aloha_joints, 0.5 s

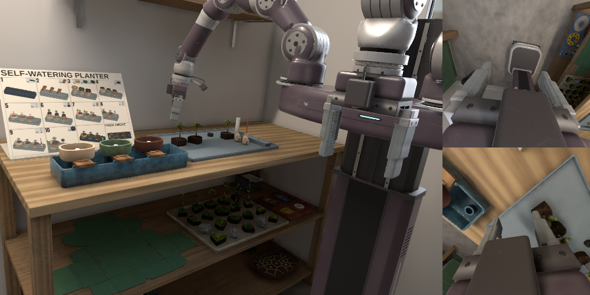R joints 81 46 26 72 14 34 -62, 168 -656 138, 14 -3 -99, -49 -87 -4, 61. L joints -4 7 32 109 0 32 4, 378 167 251, 0 0 -100, 0 -100 0, 94. Torso joints 843. Base. Camera 850 383 380, -65 -71 -27, -76 65 10
[-0.064, 0.118, 0.558, 1.906, 0.002, 0.560, 0.062, 1.00, 1.407, 0.795, 0.446, 1.258, 0.243, 0.598, -1.088, 0.65, 0.843, 0.000, 0.000, 0.000]

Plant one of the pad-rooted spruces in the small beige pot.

[-0.062, 0.118, 0.558, 1.905, 0.001, 0.560, 0.061, 1.00, 1.559, 0.957, 0.368, 1.035, 0.300, 0.803, -1.763, 0.65, 0.843, 0.000, 0.000, 0.000]
